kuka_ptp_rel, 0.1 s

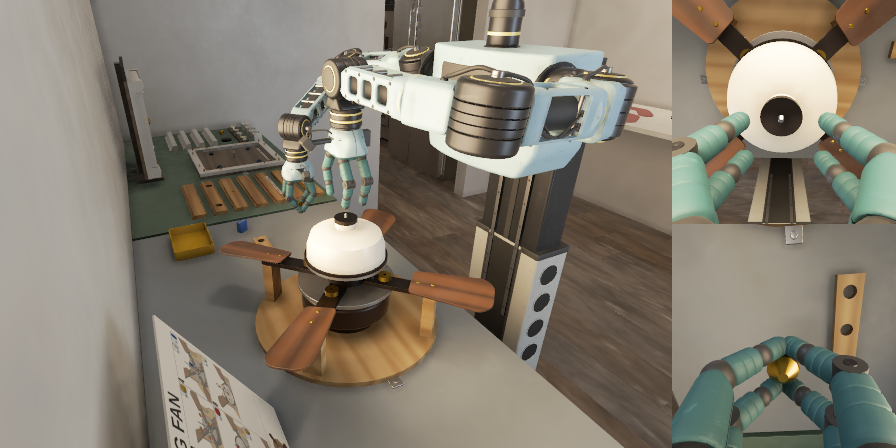R joints 73 84 -97 119 -103 70 -138, 365 -356 127, -1 1 -100, 100 -8 -1, 0, tips 19 -4 130, 19 6 131, -19 3 130, -19 -6 131. L joints 95 16 -89 102 -85 92 -4, 389 -20 294, 0 0 -100, -1 -100 0, 54, tips 19 35 131, 19 -35 131, -19 -35 131, -19 35 131. Torso joints 803. Base. Camera 746 686 631, -38 -80 -46, -90 43 -1

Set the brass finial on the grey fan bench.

R: PTP_REL {A1 -1.61, A2 0.59, A3 -0.58, A4 -3.92, A5 0.98, A6 -2.90, A7 0.46}
R: GRIP(0.4)
L: PTP_REL {A1 0.03, A2 -0.08, A3 0.02, A4 -0.03, A5 0.03, A6 0.03, A7 0.05}
L: GRIP(54.4)
